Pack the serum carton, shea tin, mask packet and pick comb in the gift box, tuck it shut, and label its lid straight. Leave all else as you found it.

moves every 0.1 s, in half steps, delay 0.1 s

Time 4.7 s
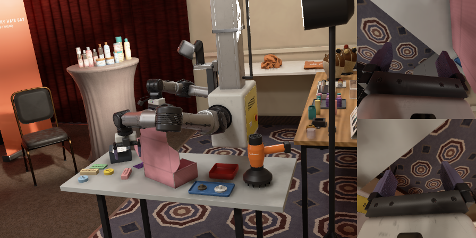C517 R452662784498600498433500574094e492640853 L421673674498600502599502513094e477615613

hold
L499498502
L496490505502494505500
L489474510505486513500
L483456517509476519500e514476502
L479438521512468526500e522460506
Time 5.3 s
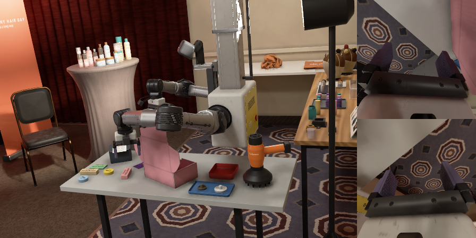C517 R452662784498600498433500574094e492640853 L420671675493600503598506518094e477615613

L478422527517460530500e528456506
L479408530524454533500e535456505
L484396530530452536500e545454503
L489386528536452537500e552454502
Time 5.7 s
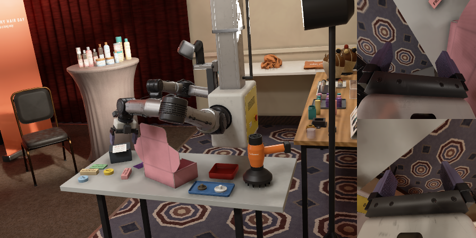C517 R452662784498600498433500574094e492640853 L416655681471595510586521546094e483606614

L497384530541454535500e557456500
L505386527545458532500e559460501
L511390523546462530500e562466500
L516400518543468527500e558474498
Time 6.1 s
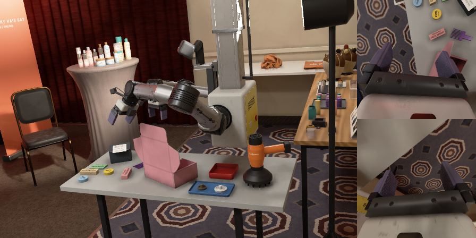C517 R452662784498600498433500574094e492640853 L415631687443580521560522577094e495596615

L520414514539474520500e553480500
L519430511534482516500e545486499
L516448508525488512500e533490500
L511470505515492507500e520494500
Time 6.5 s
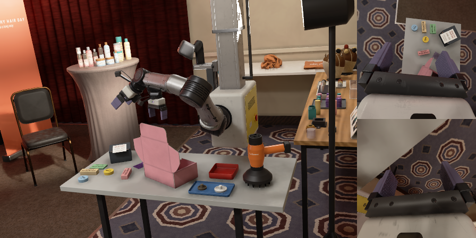C517 R452662784498600498433500574094e492640853 L419612690427562529541505591094e506592615

L504488502507496503500e509498500
hold
hold
hold
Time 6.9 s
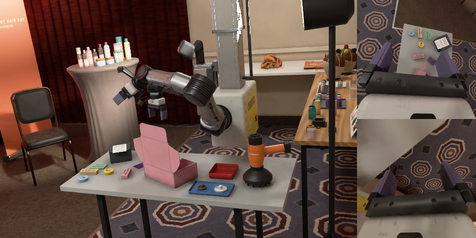C517 R452662784498600498433500574094e492640853 L420608690424557531537500593094e509591615

L500500500
R500494500 L500494500
R500486500e500486500 L500486500e498486499
R500478500e500476500 L500478500e498476499
R500470500e500470500 L500472500e500468500
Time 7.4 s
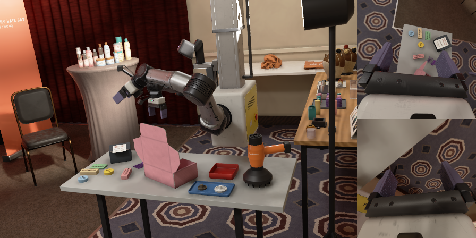C517 R452660784498600498433500574094e492639853 L420606690424557530537500593094e509590615

R500466500e500464500 L500466500e500464500
R500456500e500456500 L500456500e499456502
R500450500e500452500 L500448500e499454502
R500446500e499452497 L500446500e501454503
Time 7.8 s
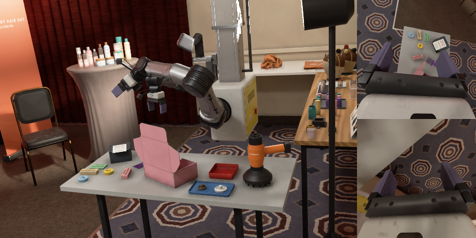C517 R452652784498600498433500574094e492631853 L420598690424557530537500593094e509582615

R500450500e499452497 L500450500e501456503
R500456500e500456500 L500456500e499458502
R500458500e500460500 L500458500e498458499
R500458500e500458500 L500458500e498456499
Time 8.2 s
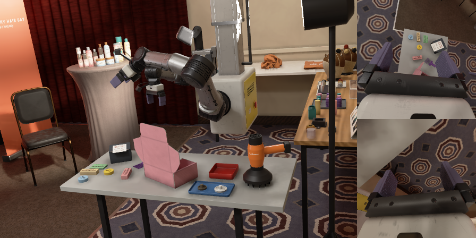C517 R452641784498600498433500574094e492621852 L420587690424557530537500593094e509573615

R500458500e500456500 L500458500e500454500
R500456500e500454500 L500456500e500454500
R500454500e500454500 L500454500e500454500
R500454500e500454500 L500452500e500454500
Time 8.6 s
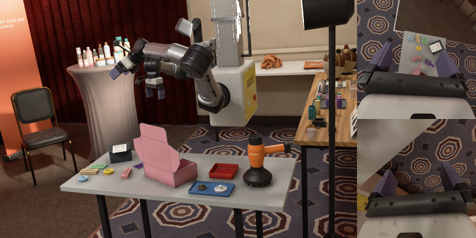C517 R452632784498600498433500574094e492612852 L420578690424557531537500593094e509563615

R500454500e500454500 L500452500e500454500
R500456500e500456500 L500456500e500454500
R500456500e500456500 L500456500e500456500
R500458500e500456500 L500458500e500458500
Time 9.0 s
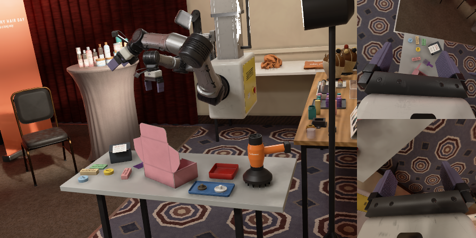C517 R452622784498600498433500574094e492602852 L420568690424557530537500593094e509554615

R500456500e500456500 L500456500e500458500
R499458502e500458500 L500458500e500458500
R500458500e500458500 L500460500e500458500
R500458500e500458500 L500458500e500458500
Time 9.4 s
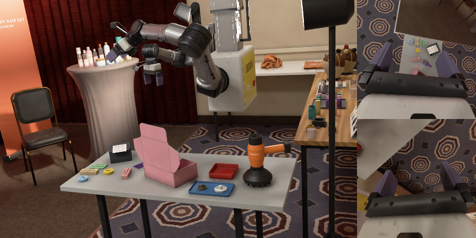C517 R452613784498600498433500574094e492593852 L420559690424557531537500593094e509545615

R500460500e500458500 L500458500e500458500
R500458500e500458500 L500458500e500458500
R500458500e500458500 L500458500e500458500
R500458500e500458500 L500458500e500458500
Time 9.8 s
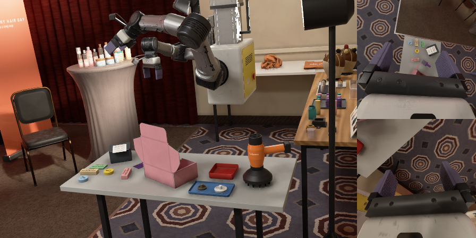C517 R452604784498600498433500574094e492584852 L420550690424557531537500593094e509536615

R500456500e500458500 L500456500e500456500
R500456500e500456500 L500456500e500456500
R500458500e500456500 L500458500e500456500
R500458500e500458500 L500460500e500456500
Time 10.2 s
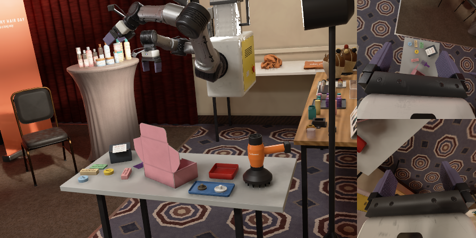C517 R452595784498600498433500574094e492575852 L420541690424557531537500593094e509526615

R500456500e500456500 L500456500e500456500
R500456500e500456500 L500456500e500456500
R500460500e500458500 L500460500e498458499
R500468500e501464503 L500468500e499460497
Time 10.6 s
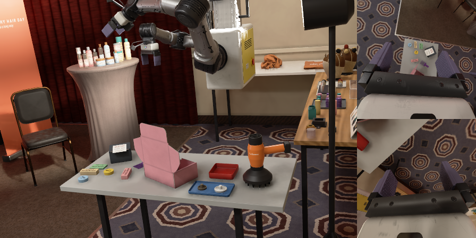C517 R452586784498600498433500574094e492566852 L420532690424557530537500593094e509517615

R500478500e499474502 L500478500e498470499
R500486500e500484500 L500486500e500482500
hold
R500496500 L500496500
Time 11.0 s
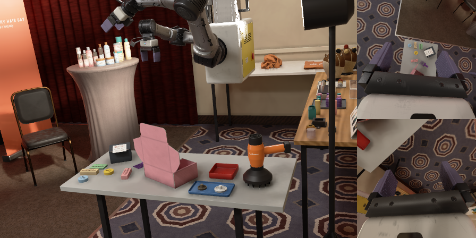C517 R452582784498600499433500574094e492560853 L420528690424557531537500593094e508511614

hold
hold
hold
B500501502
B500505509
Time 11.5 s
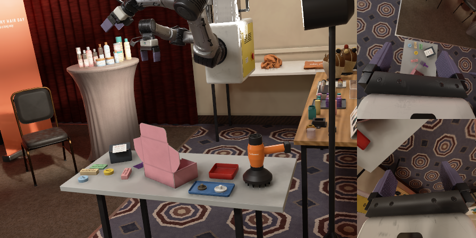C517 R452582784498600498433500574094e492560853 L420528690424557530537500593094e509511615

B500510521
B500516533
B501522544
B502527554
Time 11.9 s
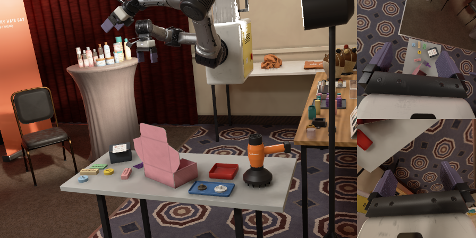C517 R448582773498600498428500569094e485560846 L422528677422557525530500595094e514511609

B503532563
B504536570
B506538575
B509540579
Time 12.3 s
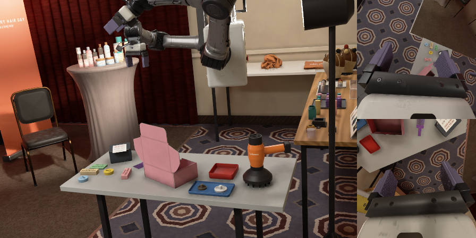C517 R437582739498600498416500555094e461560820 L430528640418557510512500599094e532511592

B512540581
B515539581
B516537579
B517535575
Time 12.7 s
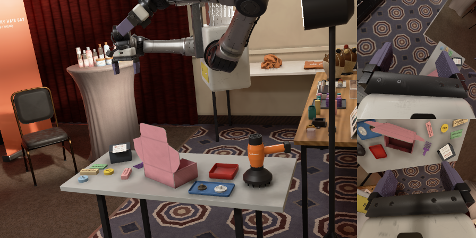C517 R429582696499600498406500533094e434560781 L446528599418557491489500599094e557511575

B518531569
B518526563
B516522554
B513517545
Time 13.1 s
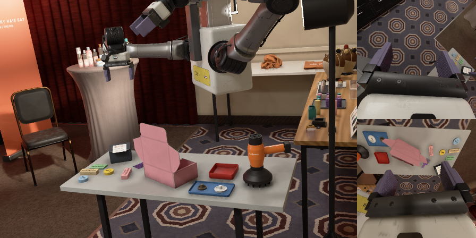C517 R427582661499600498401500514094e416560743 L463528568422557475469500595094e578511567

B511512534
B507508522
B503504510
hold
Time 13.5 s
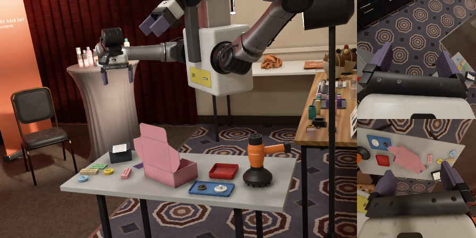C517 R428582645499600497400500505094e408560723 L472528556424557468461500592094e588511565

hold
hold
hold
hold
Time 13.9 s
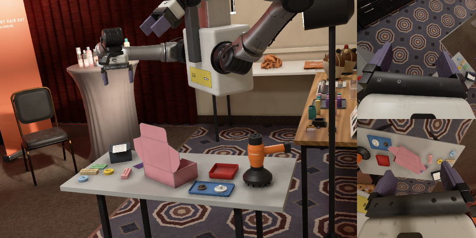C517 R429582646500600497400500505094e408560722 L472528557425557468461500592094e588511565

R489520519500506500480e497490530
R478540538500512500500e494496555
R467558557500518500500e493520572
R461566566500522500500e495540577
